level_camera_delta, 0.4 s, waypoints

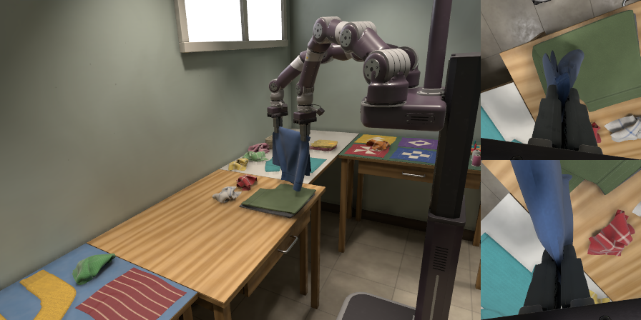R 167 394 1599, 0 100 0, -89 0 -46, 9. L 269 394 1417, 0 100 0, -89 0 -46, 8. Base. Camera 1485, -2 32 95, 100 7 0

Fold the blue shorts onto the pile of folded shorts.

R503498500501500500497 L504498499500500501496 B500500500
